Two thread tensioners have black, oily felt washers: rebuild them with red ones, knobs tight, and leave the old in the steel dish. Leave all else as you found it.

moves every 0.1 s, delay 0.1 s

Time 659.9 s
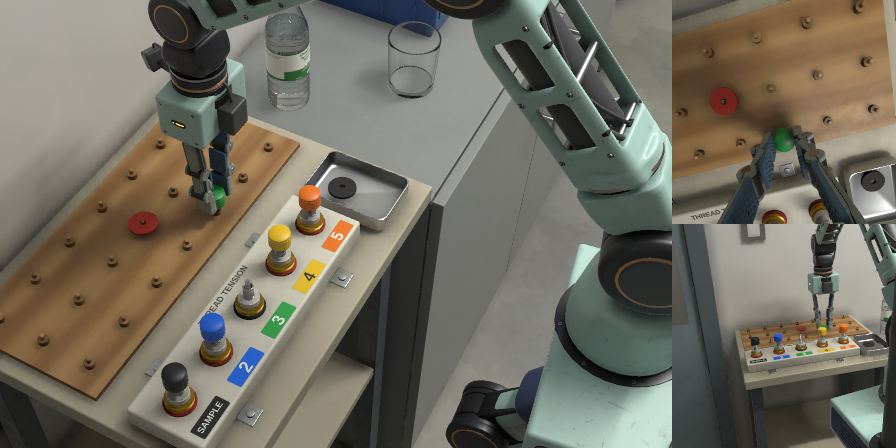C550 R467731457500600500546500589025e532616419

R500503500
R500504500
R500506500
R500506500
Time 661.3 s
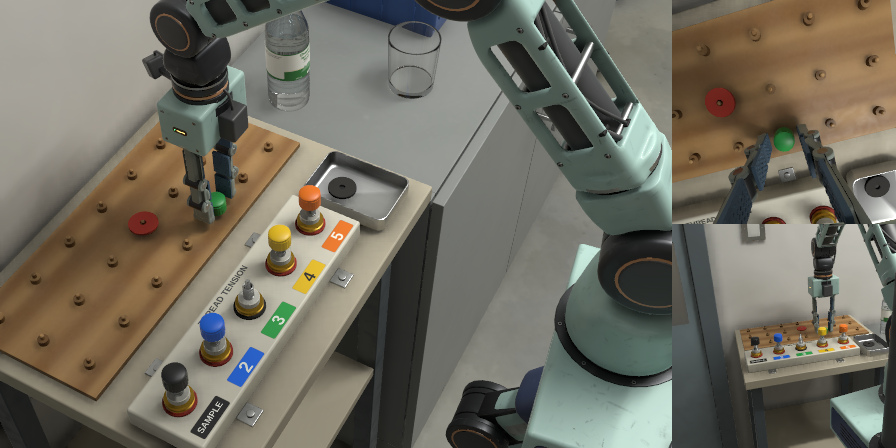C550 R467734457500600500546500589038e531617419

R501481499500500500487
R501467498
R502459494
R505460483
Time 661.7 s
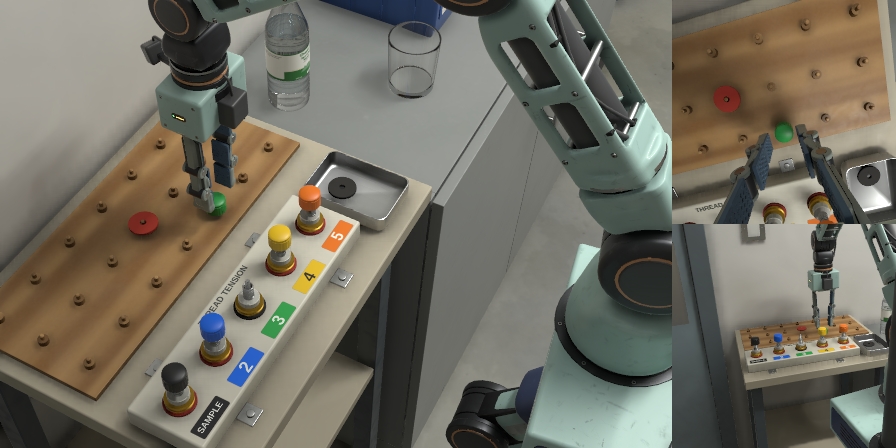C550 R467726456500600500546500589031e534614418

R510469470
R513483460
R515495454499500500500
R515500451
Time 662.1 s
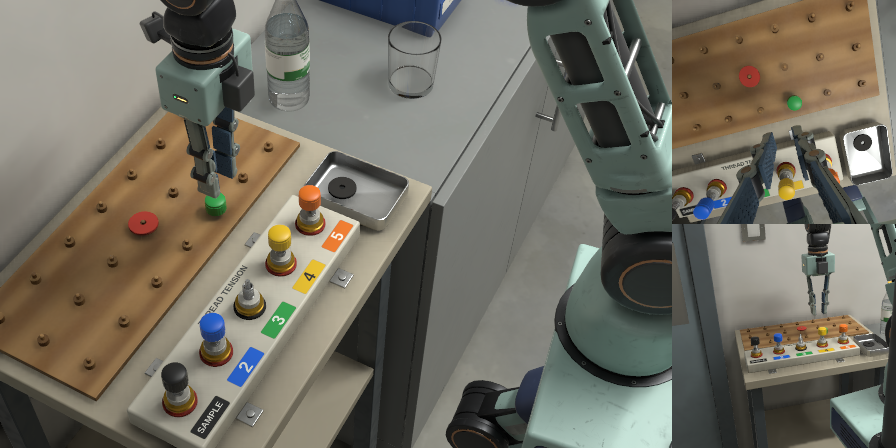C550 R471713445500600501546500589025e544607411

R516501450
R515503452
R514507456
R510514470
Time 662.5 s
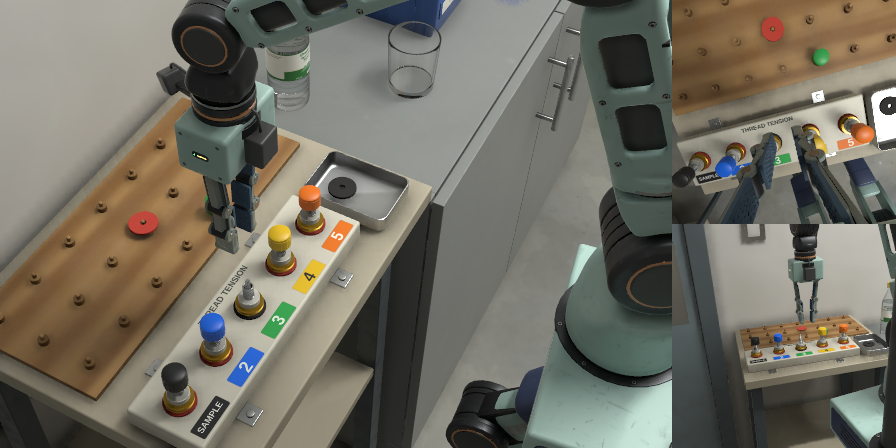C550 R478713424500600500546500589025e554602405

R505518485
R501514495
R500508498
R500503500
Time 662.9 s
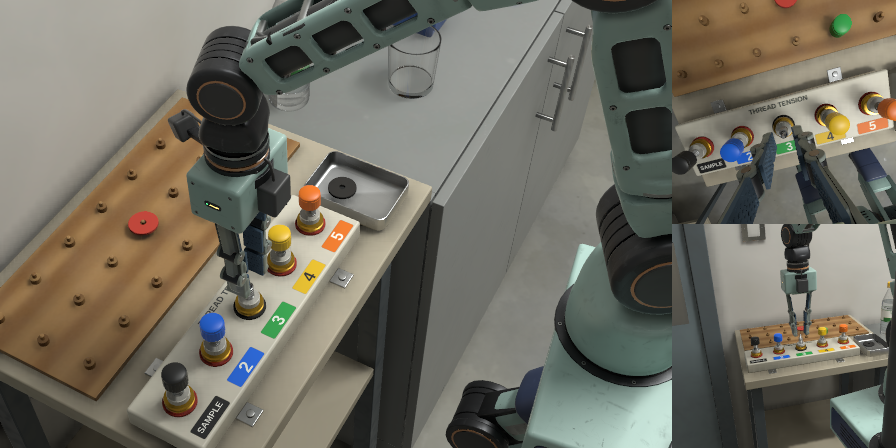C550 R481719415500600500546500589025e554602403

hold
hold
hold
R500505500
R500510500
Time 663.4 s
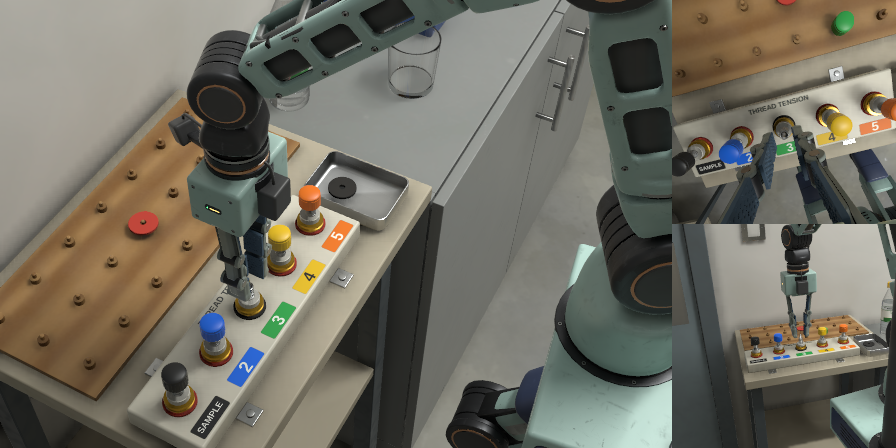C550 R481720415500600500546500589025e554602403

R500513500
R500511500
R500507500
hold
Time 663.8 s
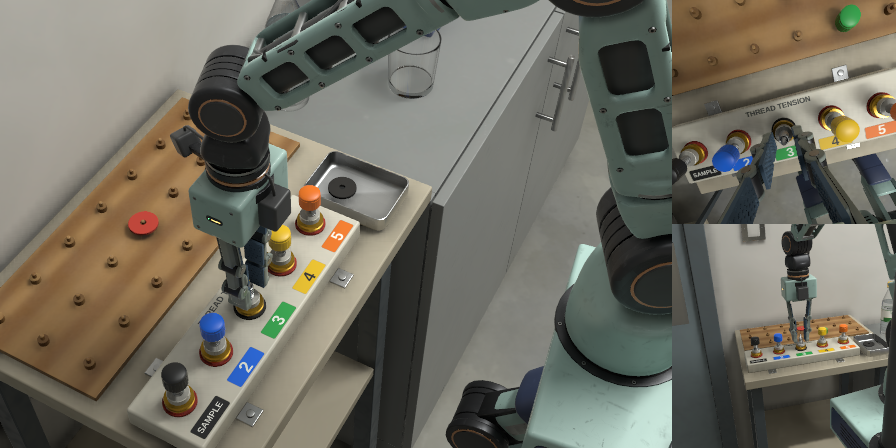C550 R481725415500600500546500589025e551603403

hold
R501500500500500500484
hold
hold
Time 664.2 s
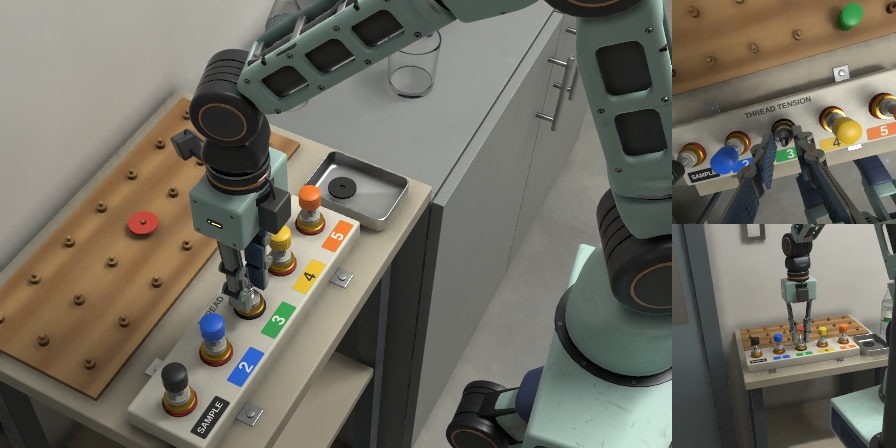C550 R481725415500600500546500589022e551603403

hold
hold
R499499500500500500496
hold
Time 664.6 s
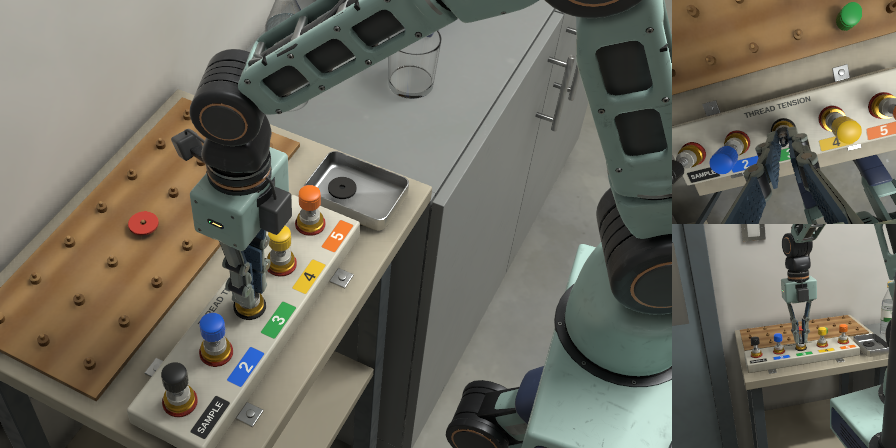C550 R481725415500600500546500589012e551603403

R500500500
hold
R500499500
R500494500
R500487500
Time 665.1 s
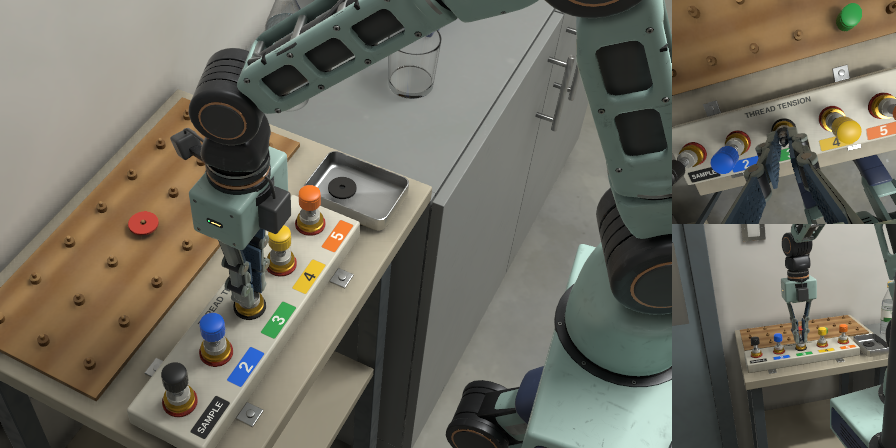C550 R481725415500600500546500589012e551603403

R500480500
R498475500
R483476500
R467481499
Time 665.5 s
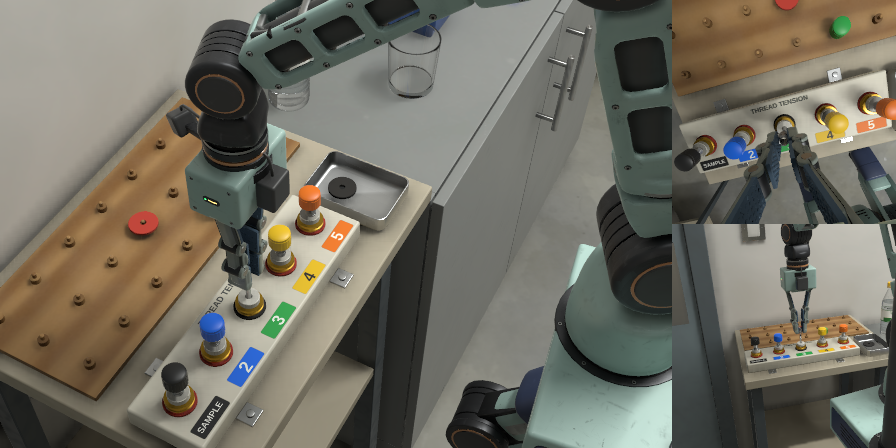C550 R480716415500600500546500589012e555602403

R456491497
R450499497
R449508497
R451516497e458525497
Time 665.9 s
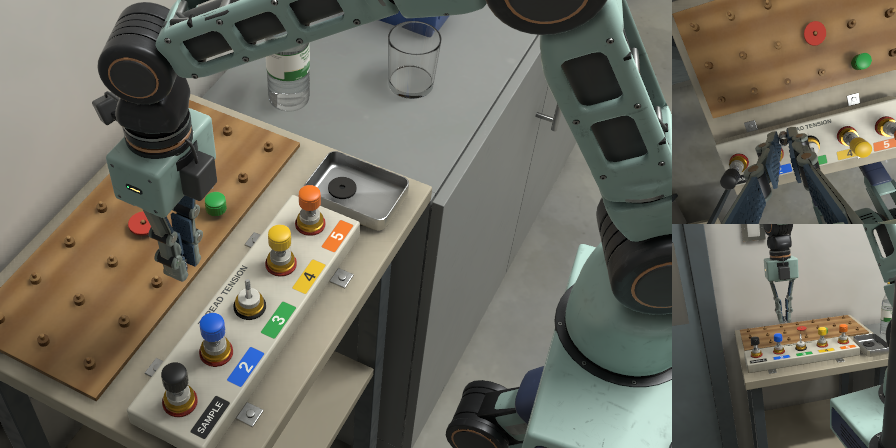C550 R461712414501600500546500589012e543607403

R460528498
R470536499
R483535500
R493528500
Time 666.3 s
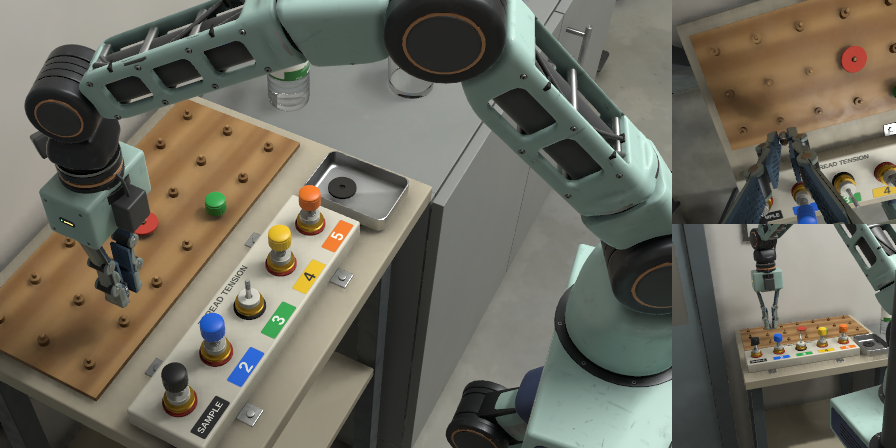C550 R445725413501600500546500589012e526618402

R499517500
R500508500
R500502500
hold
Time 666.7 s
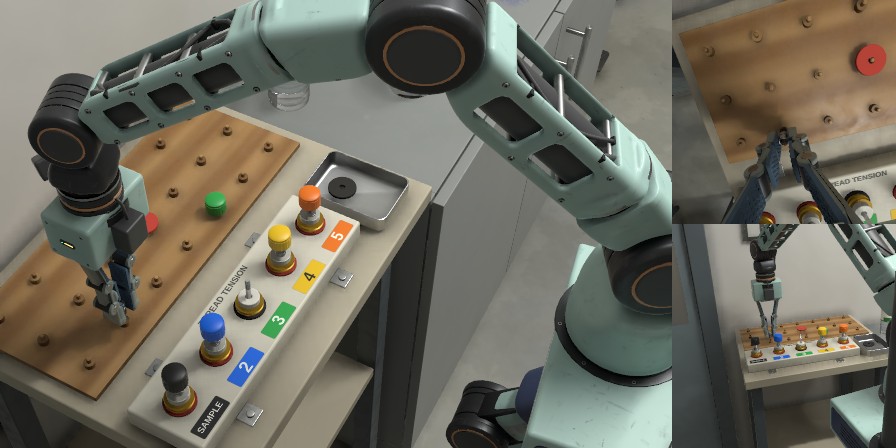C550 R444731413500600500546500589012e522622402

hold
R500501500
R501502501
R501504501
R500505501
R500506500
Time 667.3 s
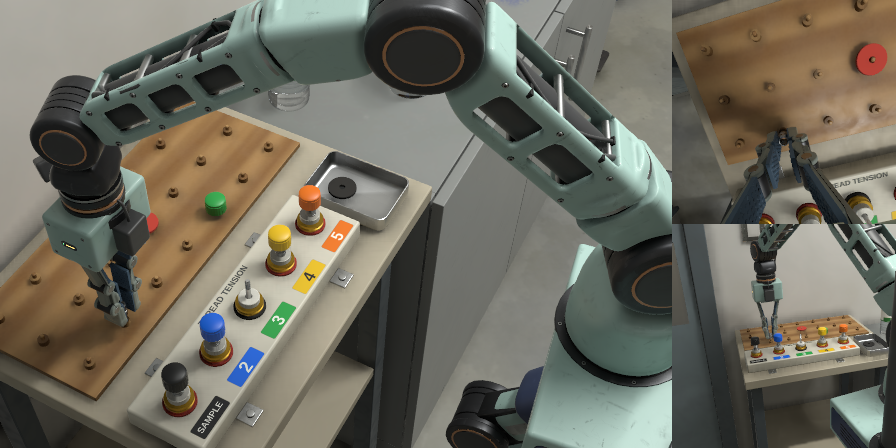C550 R444732413500600500546500589012e522622403

R500505500
R500503500
hold
hold
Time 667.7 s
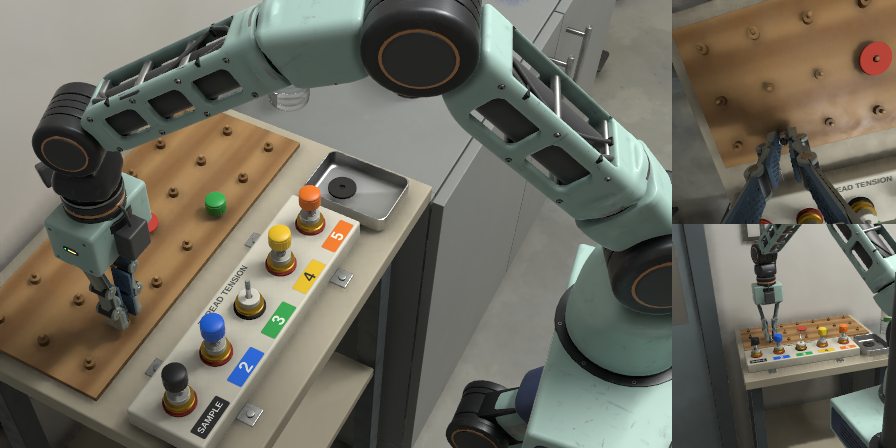C550 R444734413500600500546500589012e521622403

hold
R500500500500500500513
hold
hold
hold
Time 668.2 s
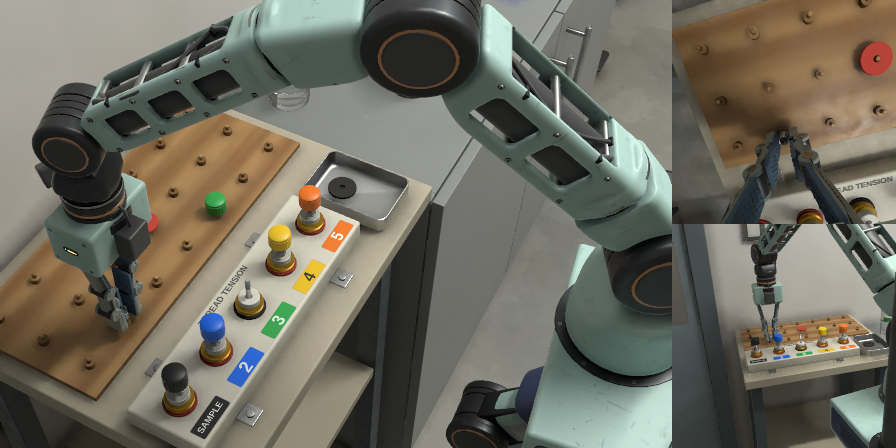C550 R444734413500600500546500589019e521623403

hold
hold
R500491500
R500481500500500500511
R502468500
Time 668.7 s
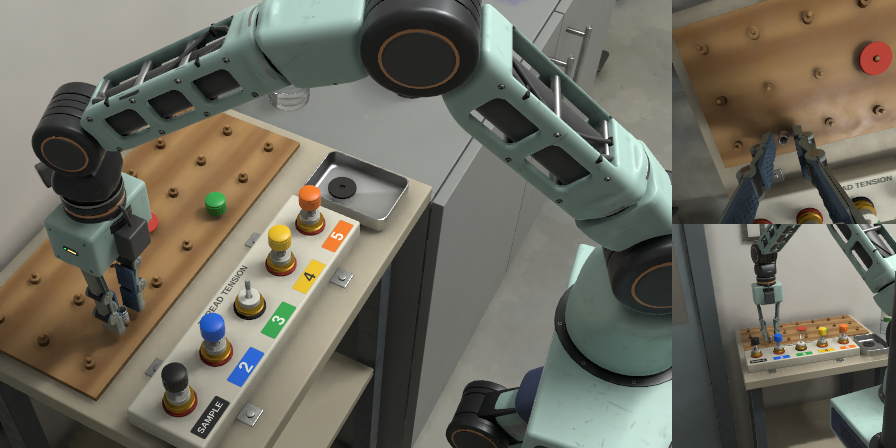C550 R444733413500600500546500589025e521622403

R506462500
R515460501
R525466501
R537480502
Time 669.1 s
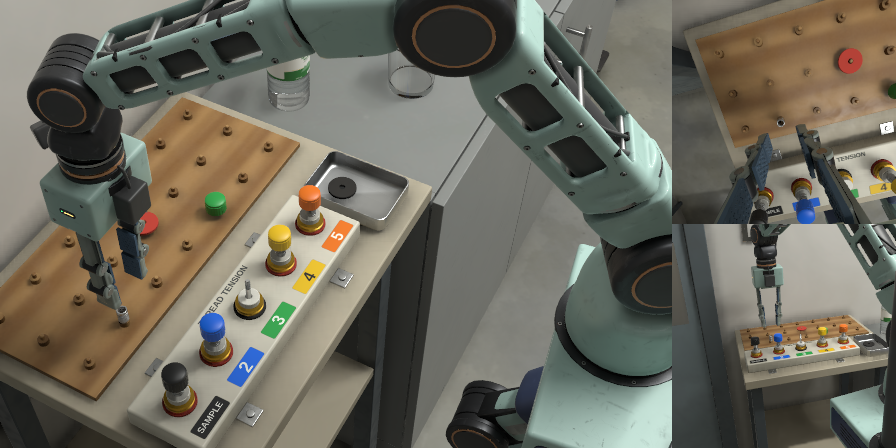C550 R447718413500600500546500589036e529616403

R544493502
R547500502
R546502502
R544508502
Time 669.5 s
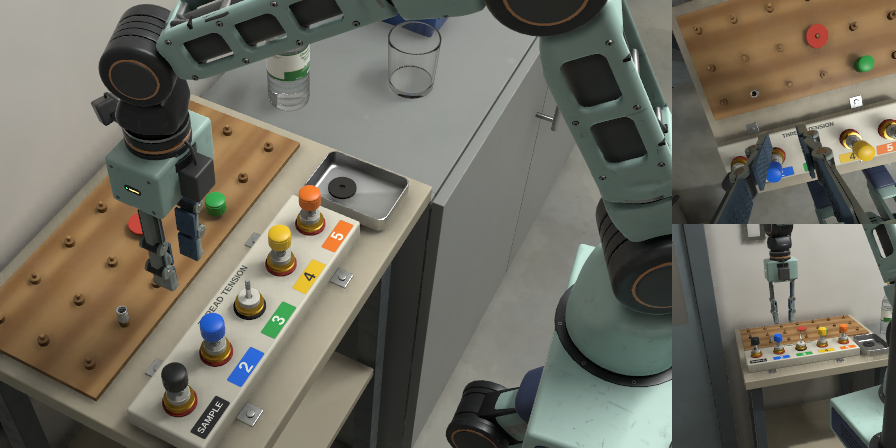C550 R465713414499600500546501589036e545606403

R538514502
R523519501
R509519501
R500514500
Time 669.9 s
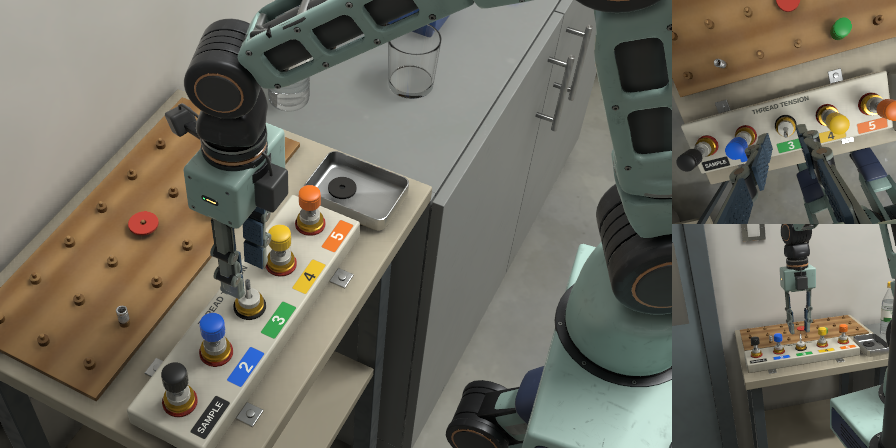C550 R481718415499600500546501589036e555602403

R499508500
hold
hold
R500500500
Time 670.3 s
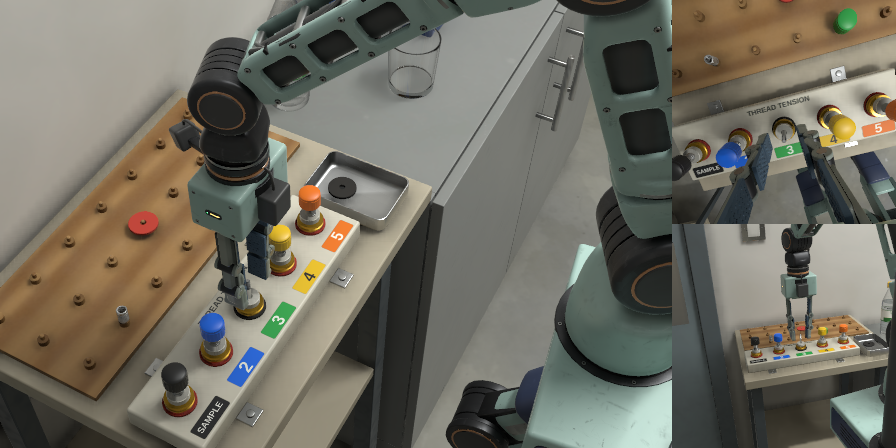C550 R481722415500600500546500589036e553603403

hold
R500501500
R500505500
R500510500
R500513500
R500513500
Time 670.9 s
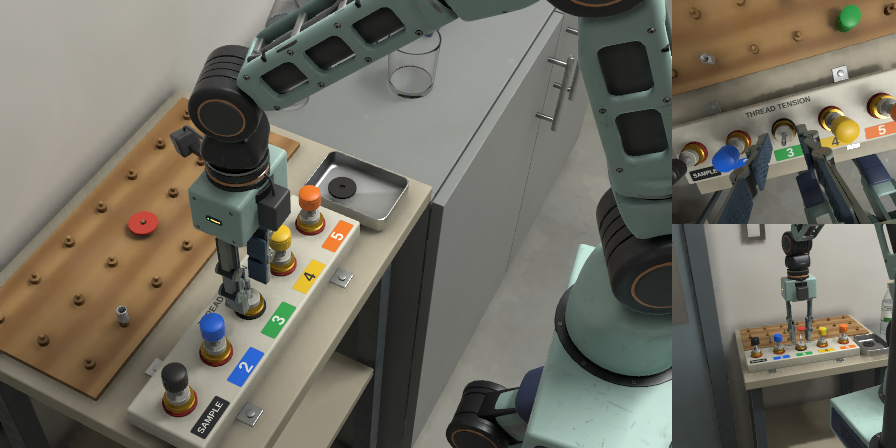C550 R481725415500600500546500589036e551603403

R501508500
hold
hold
R500499500500500500481
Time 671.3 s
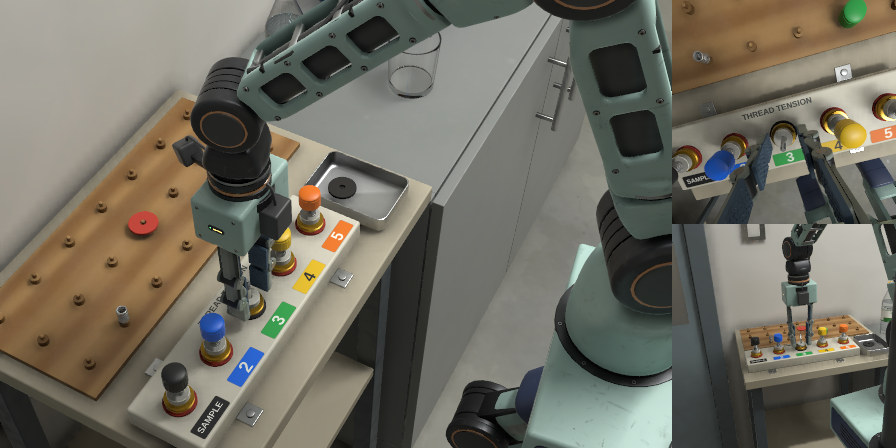C550 R481728416500600500546500589036e550604403

hold
hold
hold
hold
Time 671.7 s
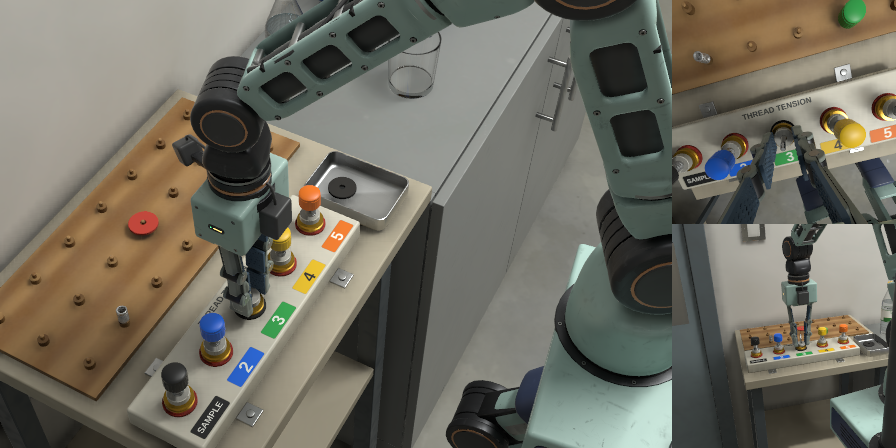C550 R481728416500600500546500589024e550604403

hold
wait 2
R500492500
R500483500
R500474500
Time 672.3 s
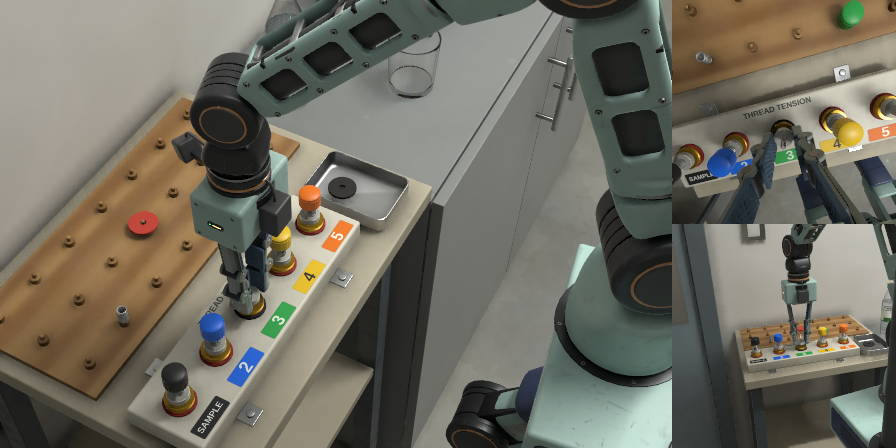C550 R481725416500600500546500589024e550604403

R498471502
R490474513
R481480525
R474490534
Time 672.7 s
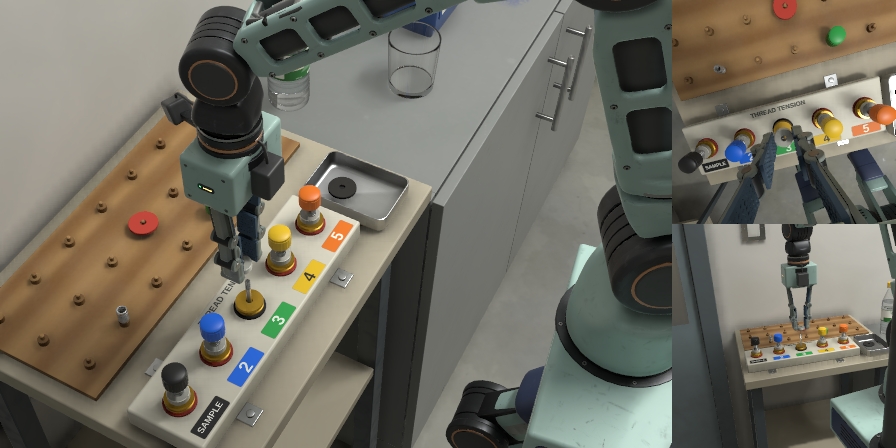C550 R478714419500600500546500589024e555602404

R471499538
R470509538
R471518536
R477530529
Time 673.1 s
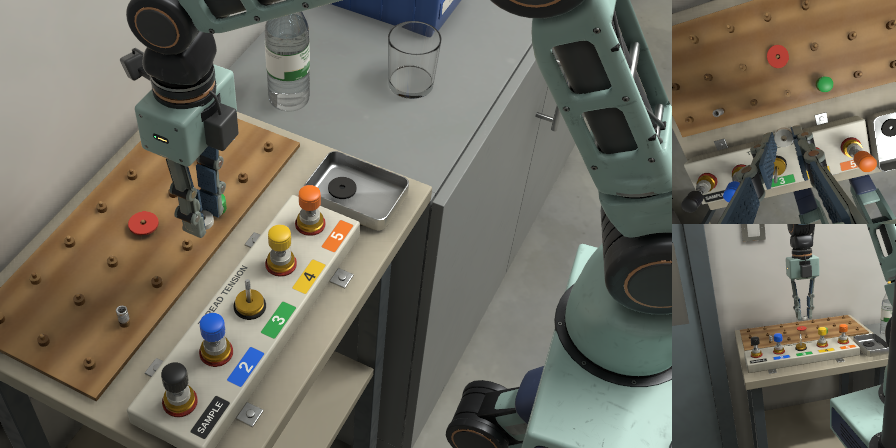C550 R465715435501600499546500589024e543607408

R484537520
R491534511
R496526504
R500516500
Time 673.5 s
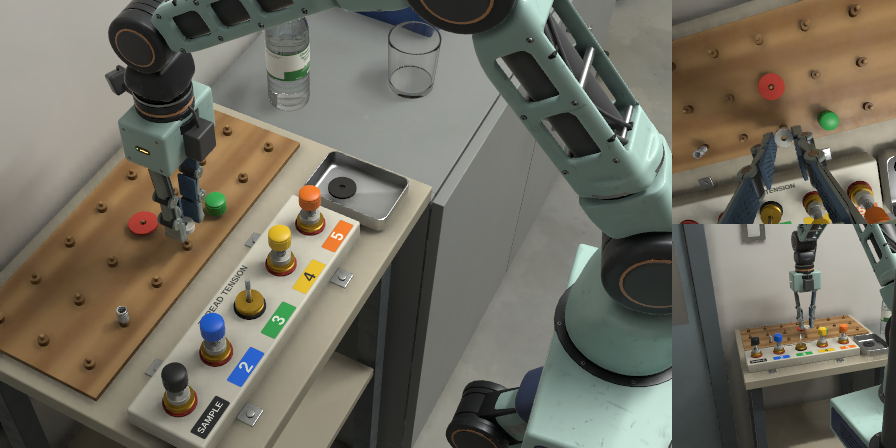C550 R459729442501600499546500589024e531615414

R500508500
hold
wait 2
R500501499
R500502498
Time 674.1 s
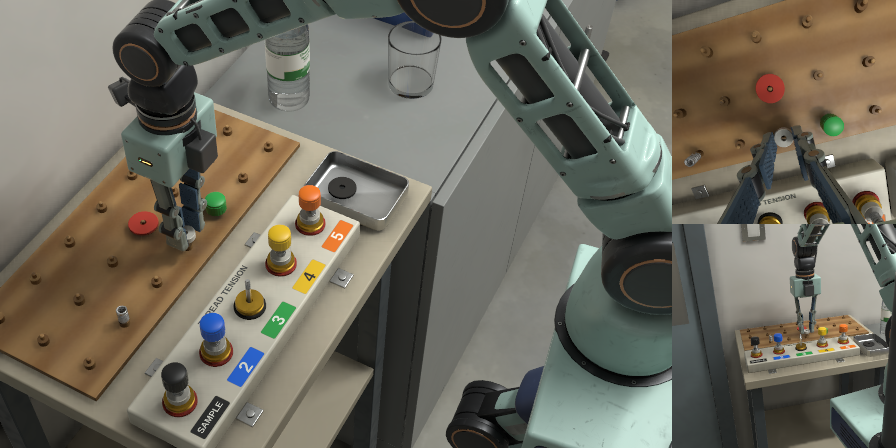C550 R459732442500600500546500589024e529617414

R501504498
R501505499
R500505500
R500506500
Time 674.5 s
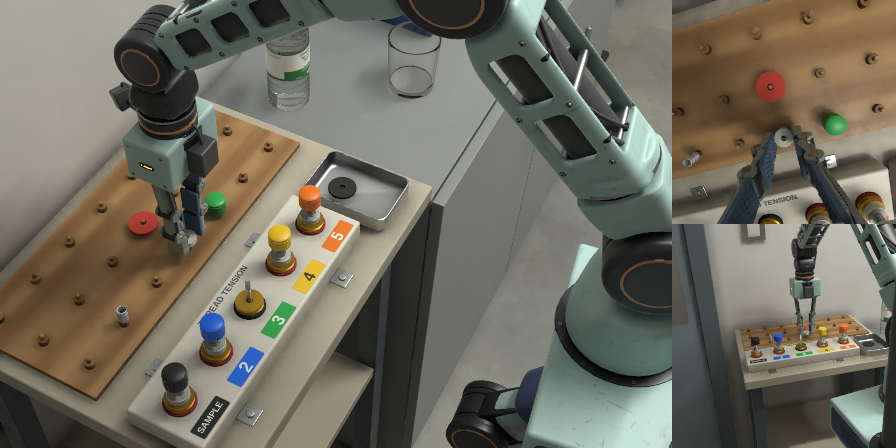C550 R459733442500600500546500589024e529617414

hold
hold
hold
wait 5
R500500500500500500512
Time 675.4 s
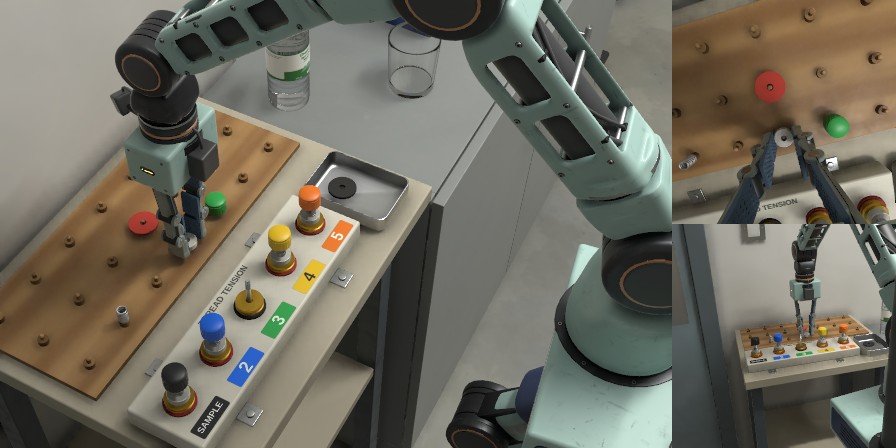C550 R459735442500600500546500589024e528617414

hold
hold
hold
hold
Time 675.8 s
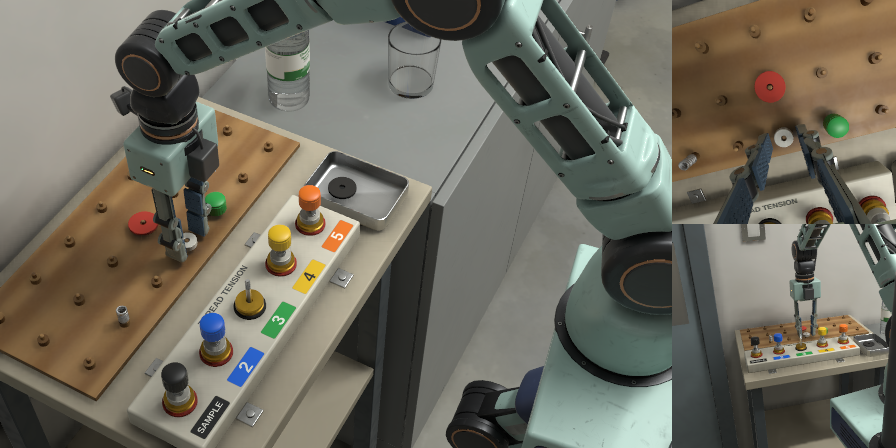C550 R459735442500600500546500589036e528617414

hold
R500490500
R500478500500500500508
R501464498
R505455494
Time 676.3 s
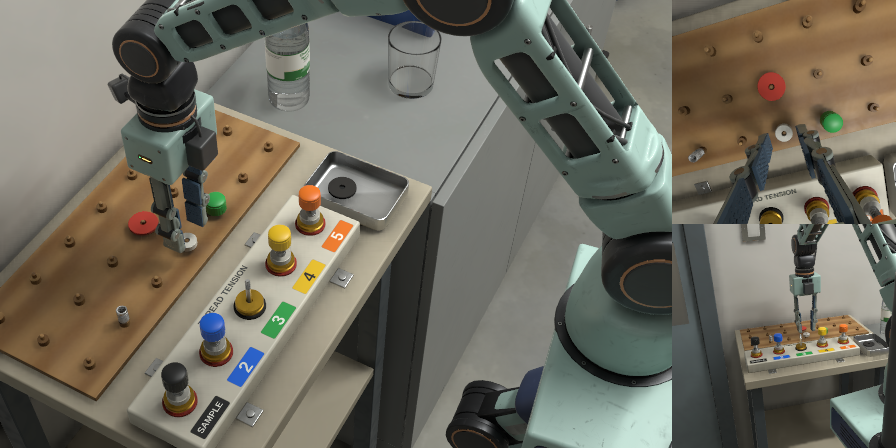C550 R459728442500600499546500589039e530616414

R515459482
R524471470
R530485461
R533496457
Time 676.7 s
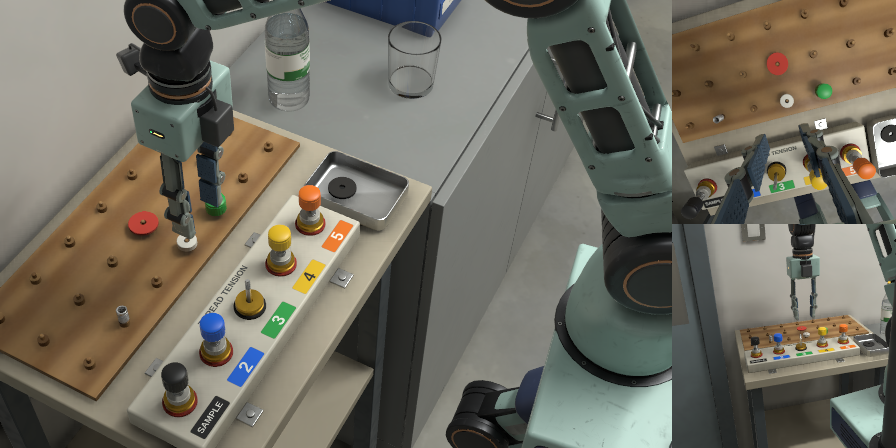C550 R467713432499600500546500589044e542608409

R532509458
R529518462
R518524478
R506526492
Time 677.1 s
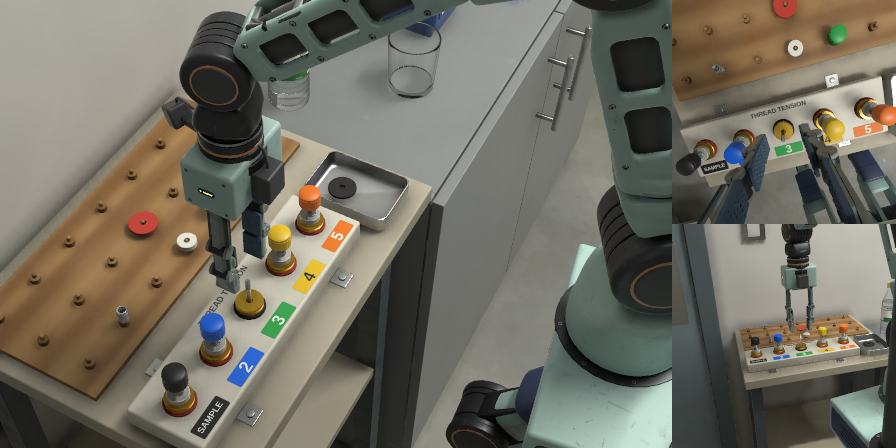C550 R480717416500600500546500589044e555602404

R500520500
R499510500
hold
hold
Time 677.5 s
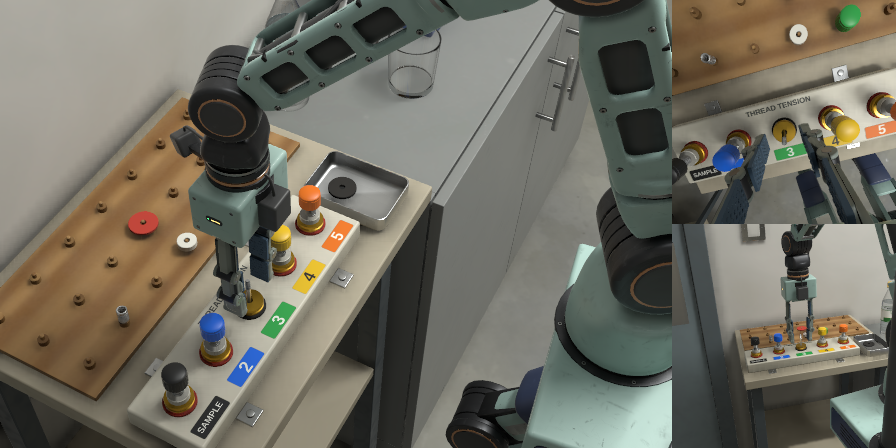C550 R481724415500600500546500589044e552603403

hold
R500505501
R500511501
R500514501
R500512500
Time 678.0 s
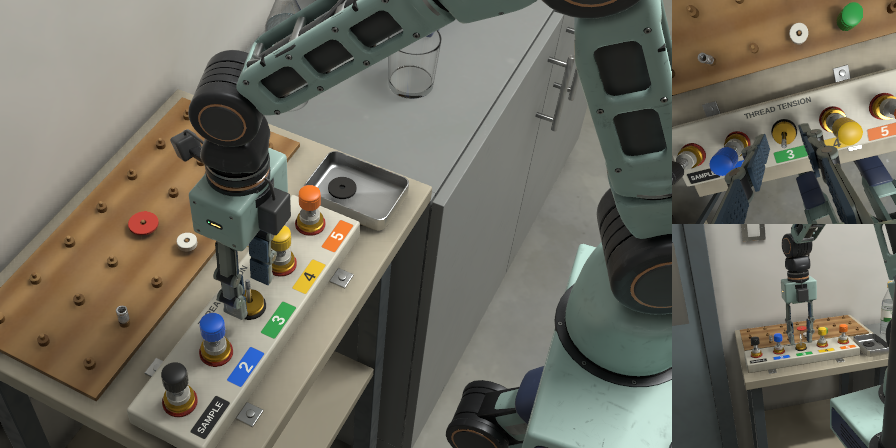C550 R481727415500600500546500589044e550604404

R500507500
hold
hold
R500500500500500500481
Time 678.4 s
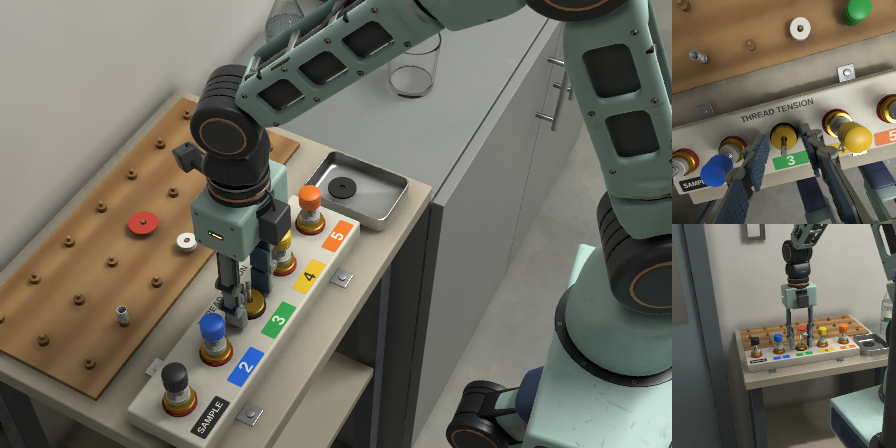C550 R481730416500600500546500589044e548605404

R500500500
hold
hold
hold
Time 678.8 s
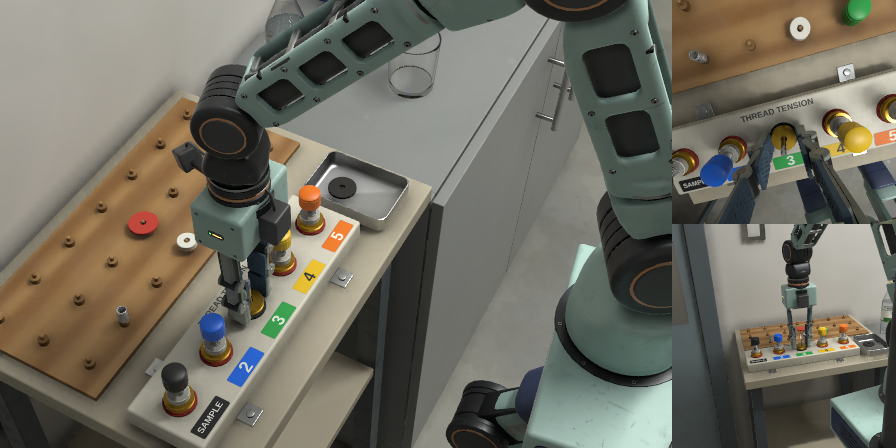C550 R481730416500600500546500589032e548605404

hold
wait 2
R500489500
R500478500
R500469500
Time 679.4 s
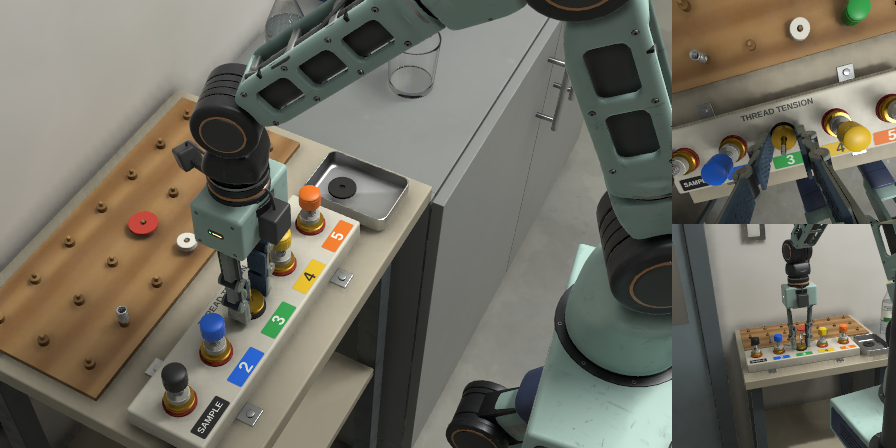C550 R481728416500600500546500589032e549604404

R498466501
R487470506
R473478512
R463491516500500500500
